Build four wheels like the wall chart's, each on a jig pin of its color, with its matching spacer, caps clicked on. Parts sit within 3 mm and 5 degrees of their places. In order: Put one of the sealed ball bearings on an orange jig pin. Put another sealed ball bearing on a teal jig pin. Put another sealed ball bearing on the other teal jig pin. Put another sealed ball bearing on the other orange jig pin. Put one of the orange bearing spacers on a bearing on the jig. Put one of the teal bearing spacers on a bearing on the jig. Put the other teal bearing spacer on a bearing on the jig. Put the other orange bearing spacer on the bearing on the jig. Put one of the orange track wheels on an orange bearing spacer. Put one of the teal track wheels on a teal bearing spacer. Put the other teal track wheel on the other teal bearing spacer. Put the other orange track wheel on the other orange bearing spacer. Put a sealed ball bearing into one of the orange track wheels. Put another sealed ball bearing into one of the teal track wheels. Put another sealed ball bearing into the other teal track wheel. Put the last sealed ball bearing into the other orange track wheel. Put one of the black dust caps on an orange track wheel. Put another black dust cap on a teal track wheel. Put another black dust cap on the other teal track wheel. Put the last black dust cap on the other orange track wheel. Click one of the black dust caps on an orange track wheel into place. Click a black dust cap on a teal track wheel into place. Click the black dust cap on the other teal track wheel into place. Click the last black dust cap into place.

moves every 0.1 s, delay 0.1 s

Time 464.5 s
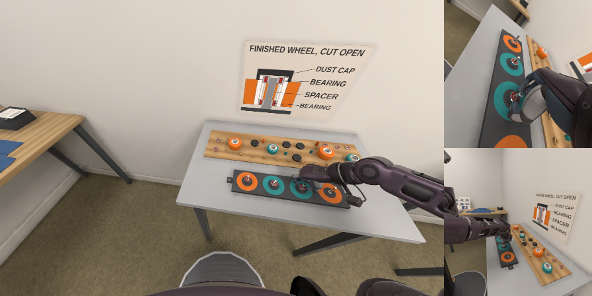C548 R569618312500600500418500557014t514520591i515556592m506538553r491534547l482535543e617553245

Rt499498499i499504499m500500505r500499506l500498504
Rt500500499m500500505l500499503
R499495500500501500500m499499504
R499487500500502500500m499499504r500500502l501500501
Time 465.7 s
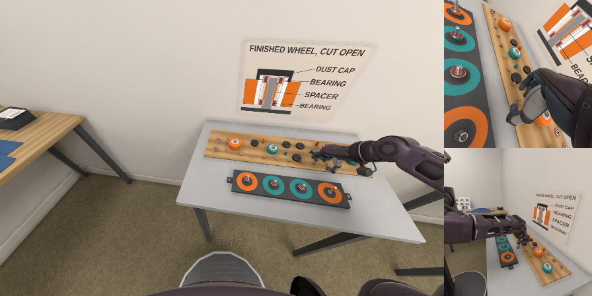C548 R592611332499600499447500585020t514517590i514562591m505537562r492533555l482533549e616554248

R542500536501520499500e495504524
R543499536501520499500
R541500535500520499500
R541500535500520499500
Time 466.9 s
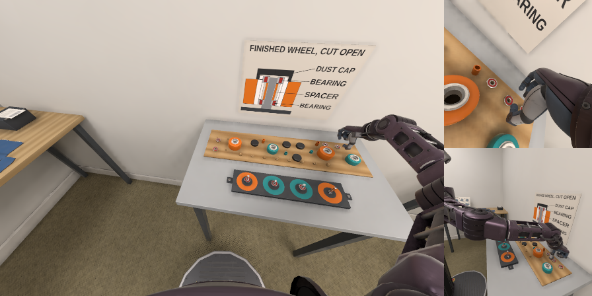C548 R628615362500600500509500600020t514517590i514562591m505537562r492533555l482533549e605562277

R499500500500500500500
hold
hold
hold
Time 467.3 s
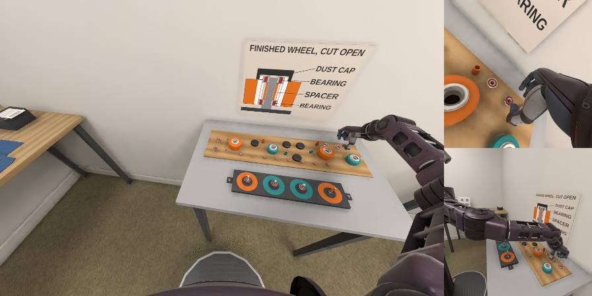C548 R628615362500600500509500600020t514517590i514562591m505537562r492533555l482533549e605562277

hold
hold
R499498498
hold
hold
R498499499
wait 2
R499503499
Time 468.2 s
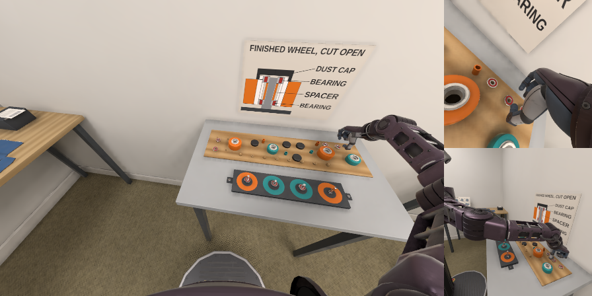C548 R628615362500600500509500600020t514517590i514562591m505537562r492533555l482533549e605562276

R498508499
R498511499
R499511499
R499509499
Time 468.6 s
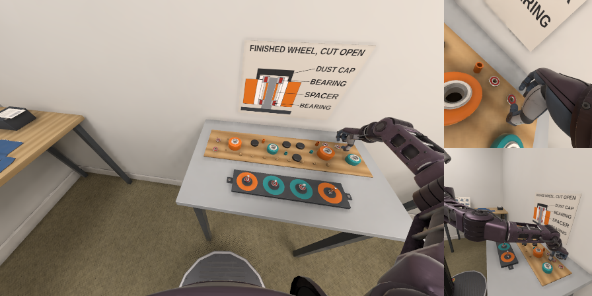C548 R627618362500600500509500600020t514517590i514562591m505537562r492533555l482533549e605563277

R499506499
hold
hold
hold
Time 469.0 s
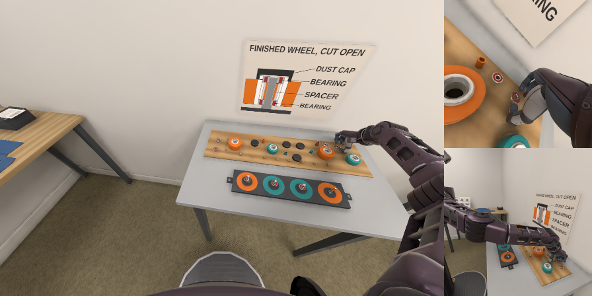C548 R628621362500600500509500600020t514517590i514562591m505537562r492533555l482533549e604564277

Rt501505500i501495500
hold
Ri500495500
Rt500502500i500495500
Ri500495500
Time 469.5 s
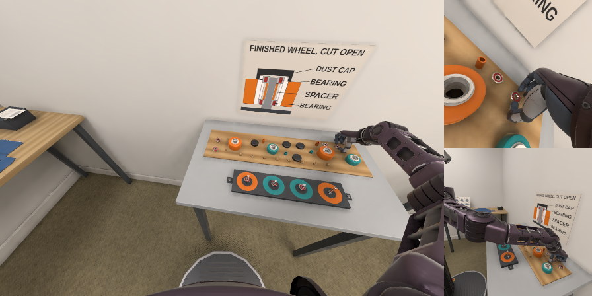C548 R628621362500600500509500600013t514521590i514557591m505537562r492533555l482533549e604564277

Rt500502500i501495500
Rt500503500i500495500
Rt500500499i500499500
Rt500502499i500497498m500500499r500501499
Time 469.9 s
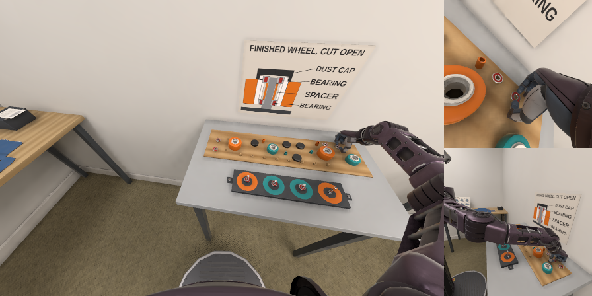C548 R628621362500600500509500600009t514523591i515553592m505536562r492533555l482533549e604564277

Rt500503499i501496498m501500497r500500497l501500498
R499495499t501505499i501495498
R499487499500498500500m500500497r500500498
R495477493500497500500m500500497r500500498l500500498
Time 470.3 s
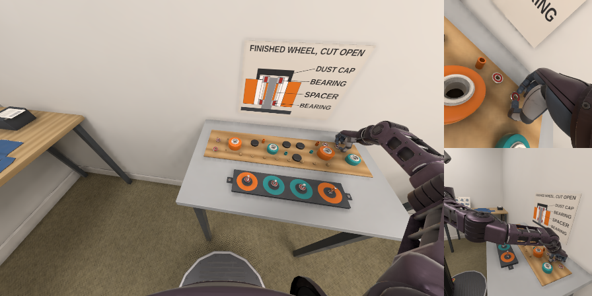C548 R628620362500600500509500600008t514523591i515552592m506536559r492533553l482533548e604564277

R487468482500496500500t500503499i501496499r500500498
R480468469500495500500r500501498l500501498
R474477460500494500500
R470486455500494500500i500496498
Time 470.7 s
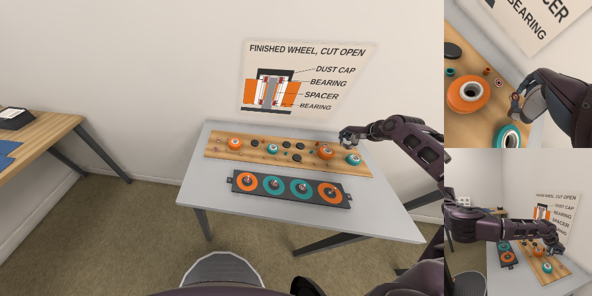C548 R623610355500600500504500600008t515523591i515552592m506536556r492534551l482533546e610559267

R468493453499494501500t500504498i501495498m500501499r500501499
R468496453499495501500t500505497i501495497m500501498r500501498l500501499
R469498454499495501500i501494497
R468500453500494501500m500500498r500501498l500501498
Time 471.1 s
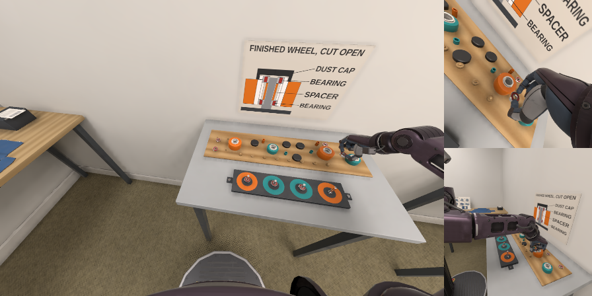C548 R612606337501600500496500600009t515523591i515552592m506537555r492535550l482534545e616553248

R468500452500494501500
R469501454499494501500e499488463
R471502458499495501500
R477503468499495501500
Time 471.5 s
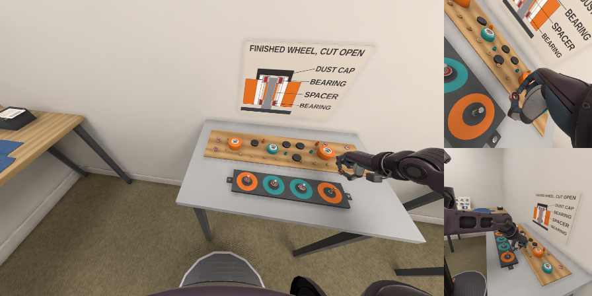C548 R599606318501600501488499599008t515524591i515553592m506537554r492536548l482535543e617547231

R486506480
R493506492499498500500
R497503498t500503498i501495497
Rt499502499i500496498m500500501r500500501l500499501
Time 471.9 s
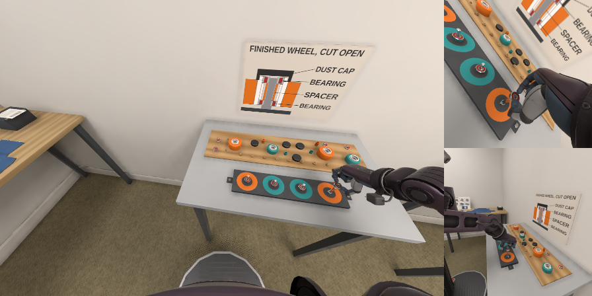C548 R593608308500600500483500599008t515524591i515553592m506537553r492536548l482535543e616545224

Rm500500502r500499502l500499502
Ri501496498m500500503
Rr500499502
hold
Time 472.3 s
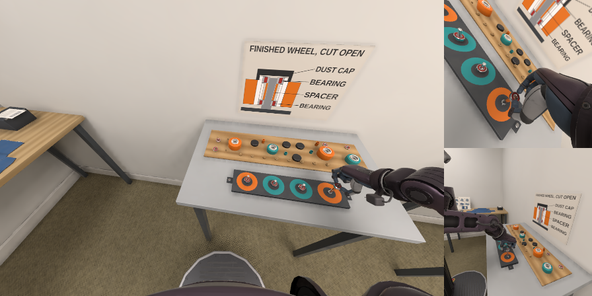C548 R593608308500600500483500599008t514524591i515553592m506537555r492535549l482534545e616545224

hold
hold
hold
R499501501
hold
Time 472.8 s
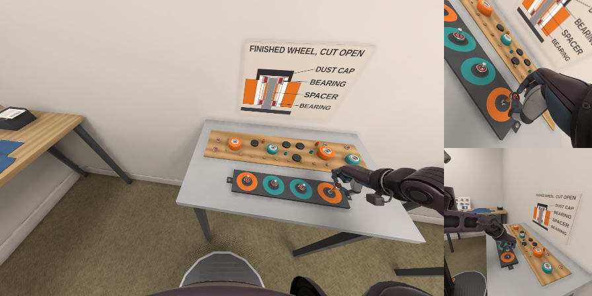C548 R593608308500600500483500599009t514524591i515553592m506537557r492534551l482534545e616545225

hold
hold
R499502501
R499504501
R498505500
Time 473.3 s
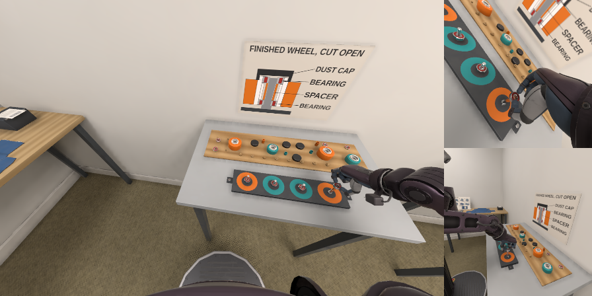C548 R593609309500600500483500599009t514524591i515553592m506537557r492534551l482534545e616545225

R498506500
R499508500
R499510500
R499512501
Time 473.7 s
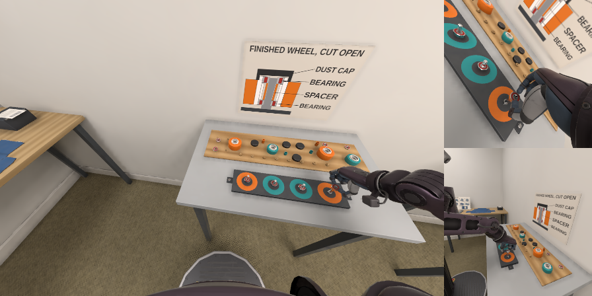C548 R593611309500600500483500599009t514524591i515552592m506537557r492534551l482534545e616545226

R498512501
R498511500
R498510500
R499506500
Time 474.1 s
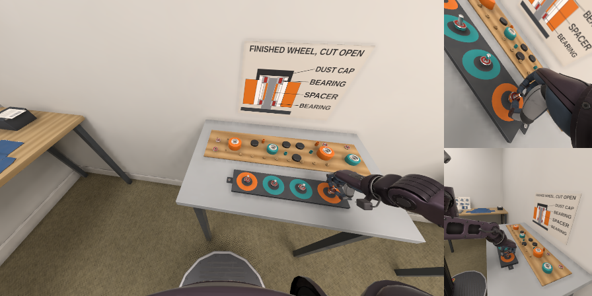C548 R593616309500600500483500599009t514523591i515552592m506537557r492534551l482534545e616546227

hold
hold
hold
Rt501501499i500498499
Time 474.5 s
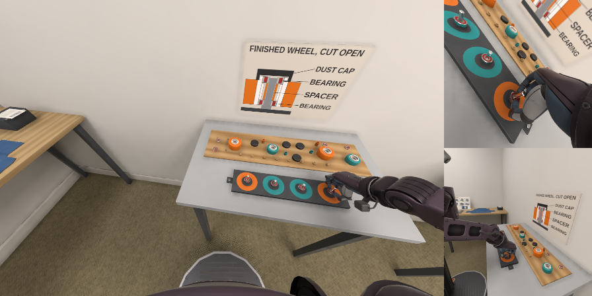C548 R593618309500600500483500599009t514523591i515552592m506537557r492534551l482534545e616546228

Rt499500500i500499500
Rt500498500i500502500
Rt499495500i500505500
Rt500494500i499509500m500500501r500500501l500500501
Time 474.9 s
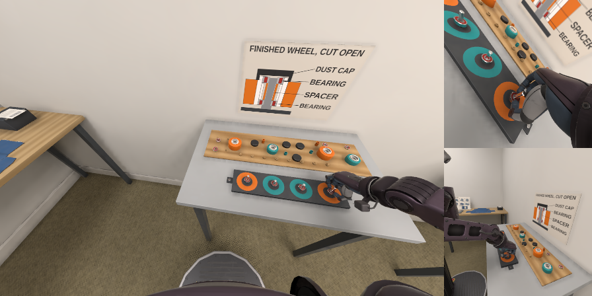C548 R593618309500600500483500599009t513523591i515552592m506537557r492534551l482534545e616546228

Rm500499503r500499502l501499502
Rm500499504r500499504l501499503
Rm500500504l500499503
R498497501l500499502
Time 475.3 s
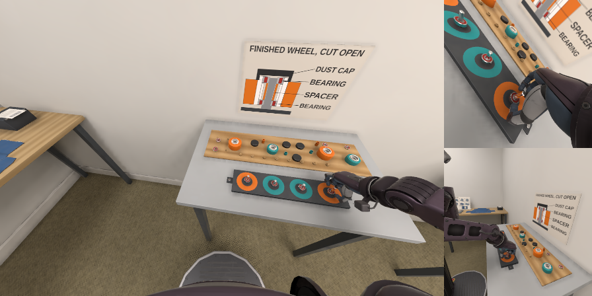C548 R593618309500600500483500599019t513517591i514561592m506536559r492534553l482533547e616546228

R498492501r500500501
R499484500m500500501l500500501
R499475500
R499474500
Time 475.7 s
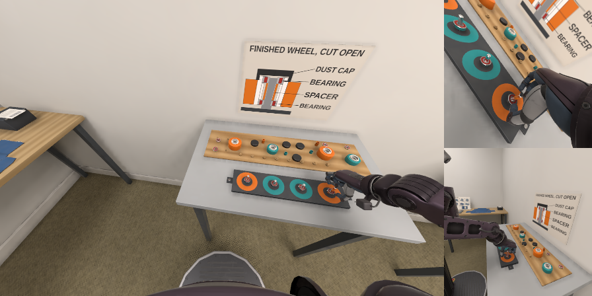C548 R593615309500600500483500599020t513517591i514561592m506537562r492533555l482532549e616546227

R499480500
R499488500
hold
hold
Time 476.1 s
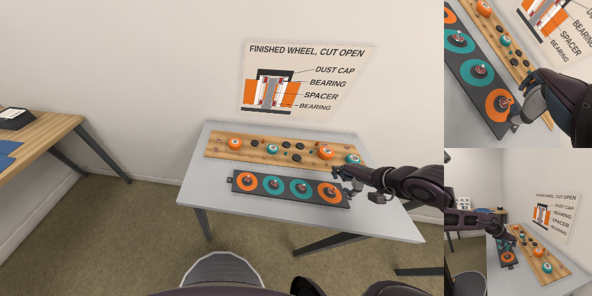C548 R593606309500600500483500599019t513517591i514561592m506537562r492533555l482533550e616544224

hold
Ri500501501
Rt501496506i500507508m499501510
Rt501486513i501517513m498511529
Rt501477511i504521510m499537539
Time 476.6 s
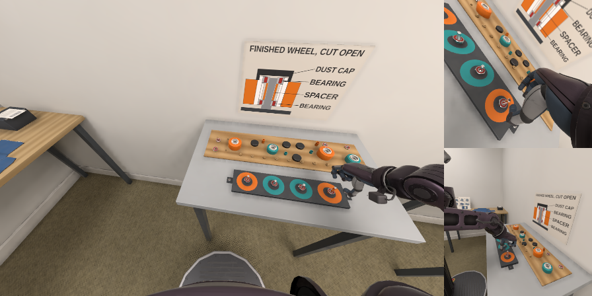C548 R593606309500600500483500599025t514514595i514567598m505537569r492533555l482533550e616544224

Rt500478505i505518503m501548530
Rt498486500i505509500m502534513
Ri503504499m501521501
hold
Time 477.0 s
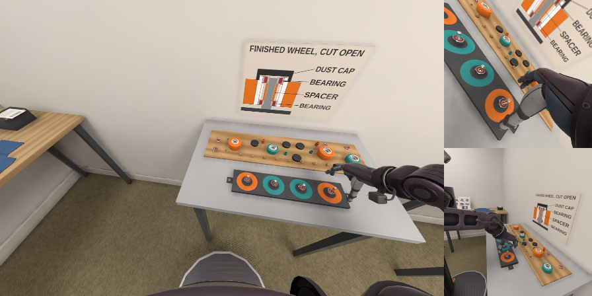C548 R593606309500600500483500599080t513490603i519589604m505582606r492533555l482533550e616544224

Rm500506500
R499499501t500505501i500496500m500493500
R500497506500504500500t500512501i500490500m500488500
R502495513500509500500t500515501m500488500
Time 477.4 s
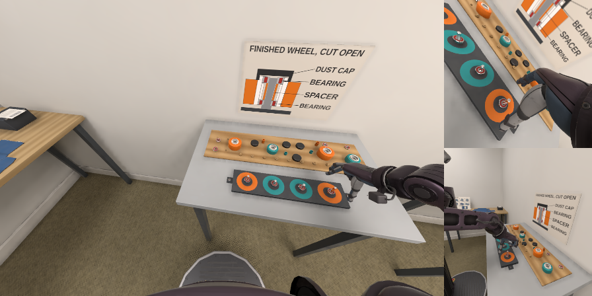C548 R593606309500600500483500599078t513492604i520582606m505584605r492533555l482533550e616544224

R504495526500513500500t500512500i500494498m500488500
R507497537500516500500t500512500i500493499m500488500
R508499544500517500500t500512500i500489500m500488500
R509500546500518500500t500512500i500487500m500488500
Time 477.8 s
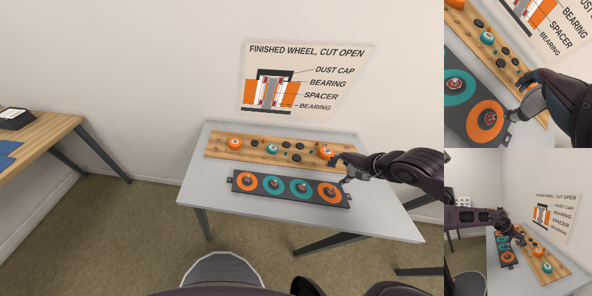C548 R596604320500600500503501600048t513509605i520571605m505569605r492533555l482533550e617547233

R509500547501518499500t500510500i500488500m500495500
R509500548501518499500t500503500i500495500m500495500
R509499548501518499500t500503500i500496500m500496500
R510500547500518499500m500498500e488510545
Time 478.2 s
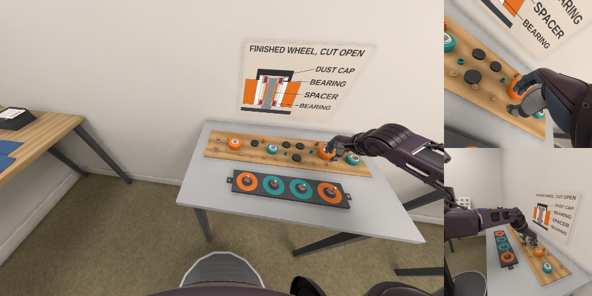C548 R600605339499600500528500596028t513519605i520559605m505560605r492533555l482533550e616554251

R510501547500518499500t501507498i500496499m500497499r500501498l501500499e484508547
R509503546501517499500t500502500i500499500r500500501l501500500e481507546
R507510539501517499500m500499500
R506515530501517499500m500501501l500500501
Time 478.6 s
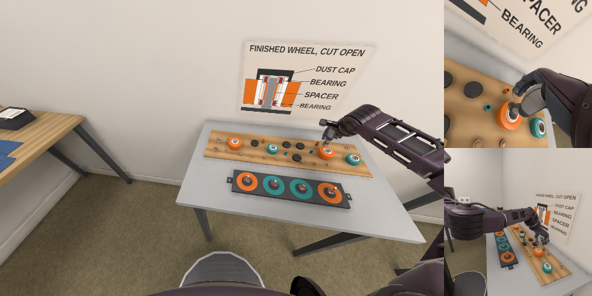C548 R604606358499600500551501586021t513523604i520556605m505556605r492534555l483533549e609557270

R503514517500513499500t500499500
R501509507500509499500
R500504501
hold
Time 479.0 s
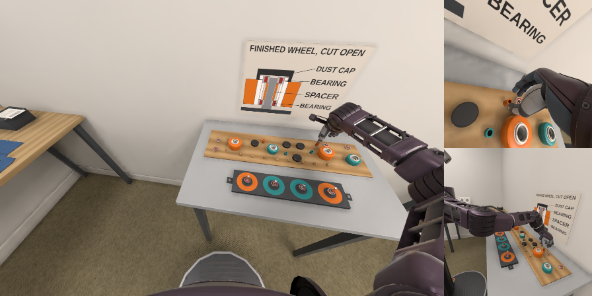C548 R605611365500600499564500577023t513522604i520557605m505557606r492533556l482533550e603561280

hold
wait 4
R499499498
hold
hold
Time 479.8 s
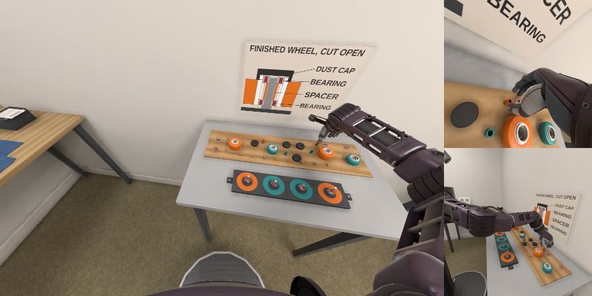C548 R605611365500600500564500577023t513522604i520557605m505557606r492533556l482533550e603561280

hold
R500503498
R500508498
R499512498
R499513499
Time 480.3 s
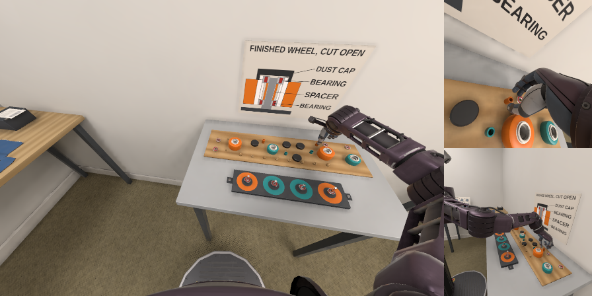C548 R605613364500600500564500577023t513522604i520557605m505557606r492533556l482533550e603561279

R499510499
R499507499
hold
hold
